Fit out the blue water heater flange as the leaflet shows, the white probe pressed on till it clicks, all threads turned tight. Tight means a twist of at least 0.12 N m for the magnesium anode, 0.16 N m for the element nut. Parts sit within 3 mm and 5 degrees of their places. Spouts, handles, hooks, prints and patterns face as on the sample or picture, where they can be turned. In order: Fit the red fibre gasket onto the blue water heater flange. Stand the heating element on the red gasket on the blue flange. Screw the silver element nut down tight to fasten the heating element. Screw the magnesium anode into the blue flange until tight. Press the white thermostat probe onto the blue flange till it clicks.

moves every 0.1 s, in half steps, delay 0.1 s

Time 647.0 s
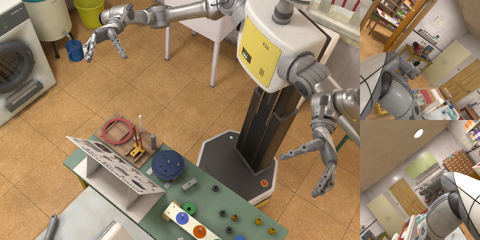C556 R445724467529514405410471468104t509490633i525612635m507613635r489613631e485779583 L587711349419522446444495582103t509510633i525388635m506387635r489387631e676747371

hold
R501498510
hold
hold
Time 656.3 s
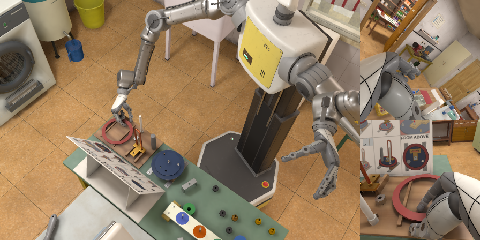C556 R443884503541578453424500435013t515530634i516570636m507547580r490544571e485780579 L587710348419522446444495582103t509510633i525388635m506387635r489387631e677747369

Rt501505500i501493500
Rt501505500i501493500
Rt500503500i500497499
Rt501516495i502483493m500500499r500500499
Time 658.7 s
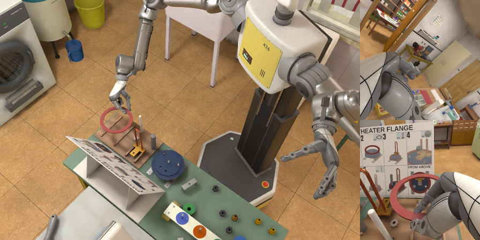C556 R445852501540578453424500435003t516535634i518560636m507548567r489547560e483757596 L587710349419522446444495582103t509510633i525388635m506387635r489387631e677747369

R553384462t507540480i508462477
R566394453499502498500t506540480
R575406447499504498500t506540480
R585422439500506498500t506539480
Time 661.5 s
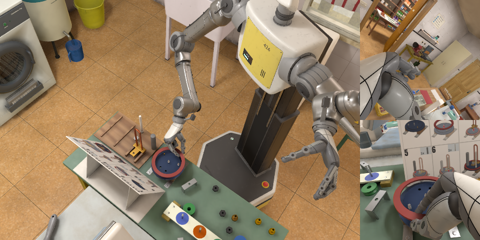C556 R510870450536578450415505447004t516535634i517561636m507549567r489547559e513812575 L587711348419522446444495582103t509510633i525388635m506387635r489387631e677747369

R497510503
R499512504
R501510502
R503508503500502502500
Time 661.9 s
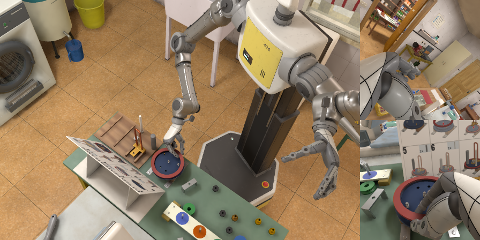C556 R510873450536578450415505447004t516535634i517560636m507549567r489547559e515813575 L587711348419522446444495582103t509510633i525388635m506387635r489387631e677747369

R505504505
R505500505
R503500505t503524491i504477490r500500501
Rt503523492i504478491
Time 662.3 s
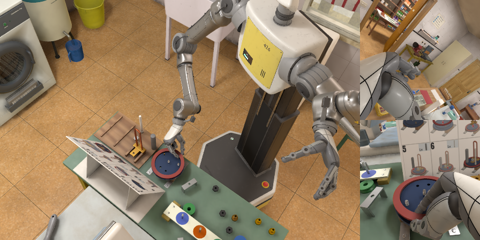C556 R510874450535579449415504448004t516535634i517560636m507549567r489547559e516814575 L587710348419522446444495582103t509510633i525388635m506387635r489387631e677747369

Rt503521492i504479491
Rt502519494i501481492
R501498502t503519494
Rt503521493i504479491
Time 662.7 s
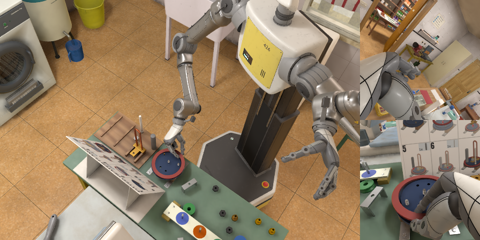C556 R510874450535579449415504448004t516535634i517561636m507549567r489547560e517814575 L587711348419522446444495582103t509510633i525388635m506387635r489387631e677747369

R500496502500500498500t504528489i505473487
R498488501t504532487i506470485
R496480501503500497500t504530487i505471485e472480497
R495476503t503522492i503478490m500500499r500500499e468478498
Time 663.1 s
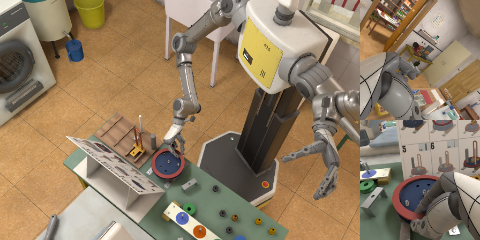C556 R510873450536578449415505448003t516535634i518560636m507549567r489547560e516813575 L587711348419522446444495582103t509510633i525388635m506387635r489387631e677747369

R497480503t503521493i503479491
R499492504500500498500t503518494i502481492
R501496502i498480491m500500501
Rt503518494i494480491
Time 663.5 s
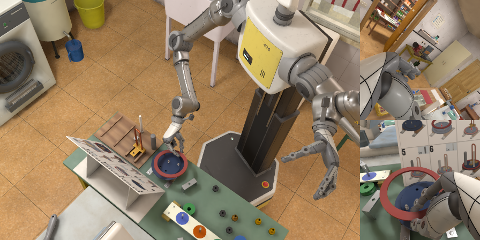C556 R509870451537579450415507448002t516536634i527559636m507549567r489547559e511810575 L587711348419522446444495582103t509510633i525388635m506387635r489387631e677747369

Ri497480491r500500501
hold
Rt505519494
R499496504t506520494i504482493
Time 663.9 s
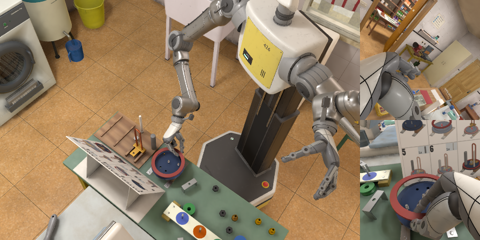C556 R509870451537579451415507448004t516535634i517560636m507549568r489547560e511810575 L587711348419522446444495582103t509510633i525388635m506387635r489387631e677747369

Rt505520493
Rt506520493
Rt506519493i501480491
Rt506519493
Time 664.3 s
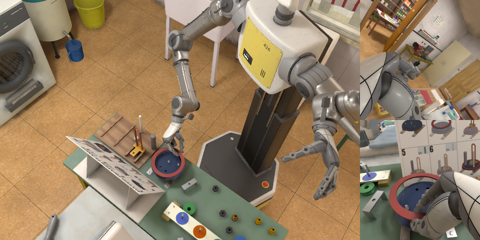C556 R509869451537578451415507448003t516536634i521561636m507549568r489547560e511810575 L587710348419522446444495582103t509510633i525388635m506387635r489387631e677747369

Rt506519494
R499504504504498499500t506519494i502481492
R496508507507498498500t506519494
R496508507509498498500t506521492i502479491
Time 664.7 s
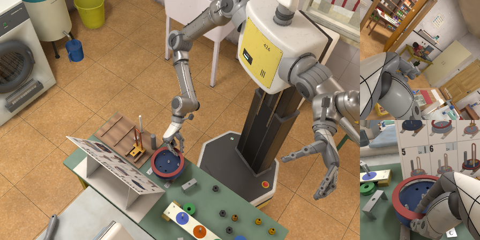C556 R509870451538579452415508447004t516535634i519561636m507549568r489547560e510809575 L587710348419522446444495582103t509510633i525388635m506387635r489387631e677747369

R496508507508500500500t507519494i501481492
R497510505504500499500t507519494
R501512504t506519494i503482493
R503510503t506519493i502481492
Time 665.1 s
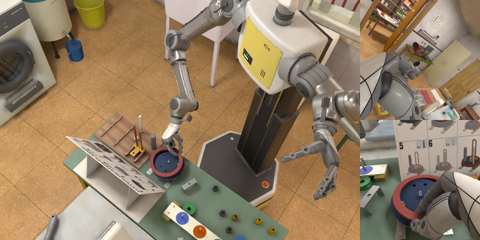C556 R508872452539581456416512448004t516535634i518561636m507549568r489547560e507808574 L587711348419522446444495582103t509510633i525388635m506387635r489387631e677747369

R503508503t507520493
R503506505t507522492i504480492
R505504505t507527490i504477490
R505504505t508530488i506473487
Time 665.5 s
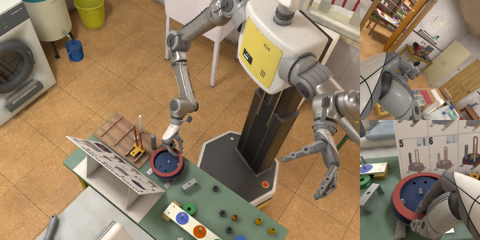C556 R508874452539581456416512447004t516535634i517560635m507549568r489547560e508809574 L587710348419522446444495582103t509510633i525388635m506387635r489387631e677747369

R503500503t508533485i503468482
Rt509536483i505464480
R500504506502500500500t509540480i508462478
Rt507531487i505470485
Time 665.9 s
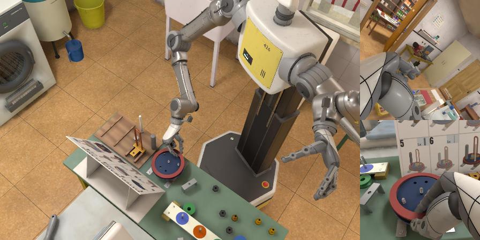C556 R509874452539581456416512447003t516536634i518560636m507549568r489547560e509809574 L587711348419522446444495582103t509510633i525388635m506387635r489387631e677747369

Rt502511497i501489496
Rt500499500i500501500
hold
Rt500499500i500501500
Ri499501500
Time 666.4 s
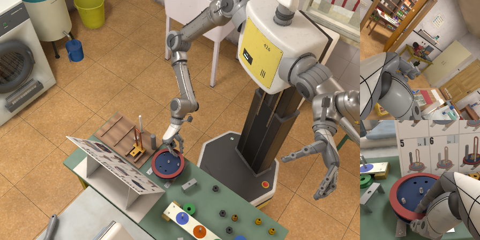C556 R509874452539581456416512447006t516534634i518562636m507549568r489547560e509809574 L587711348419522446444495582103t509510633i525388635m506387635r489387631e677747369

Rt500497500i499503500
Rt499494500i498510500m500499503r500499503
Rt499491499i498514499m500499504r500499506
Rt499495500i497516500m500498508
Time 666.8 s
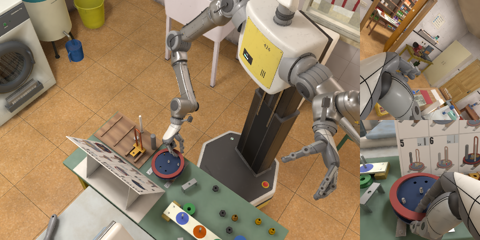C556 R509874452539581456416512447009t515531634i518563635m507549568r489546561e509809574 L587711348419522446444495582103t509510633i525388635m506387635r489387631e677747369

Rt500499500i497515500m500499504r500499506
Ri497513501m500498505r500498505
Ri497512501m500499504r500498504
Ri497511502r500499503
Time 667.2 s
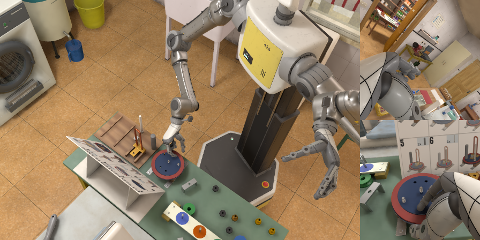C556 R509874453539581456416512447017t515527634i517572633m507547575r489545569e509809574 L587710348419522446444495582103t509510633i525388635m506387635r489387631e677747369

hold
Rm500501502
Ri498510503
R500504502t499496500i498515502
R500500502t499492500i498520502
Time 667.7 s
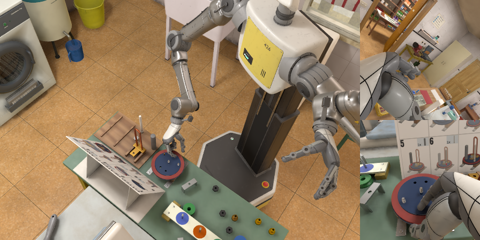C556 R509874453539581456416511447017t515527634i516574634m507547579r489544571e509809574 L587710348419522446444495582103t509510633i525388635m506387635r489387631e677747369

R500494502t498489500i498525500
R495476505502506500500t498489500i499526499
R492458508504512501500t498489500i500523497e490490506
R489442512505524505500t498490500i501505499e497494505
